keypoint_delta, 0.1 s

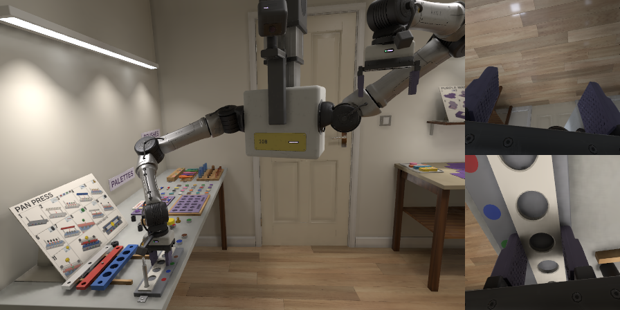R -277 527 826, 0 100 0, -100 0 9, 41. L 365 -14 631, 0 100 0, -90 0 44, 94. Base. Camera 1333, -1 19 98, 100 5 0

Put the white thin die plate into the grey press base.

R500501500515500499485500501 L500500500 B500500500
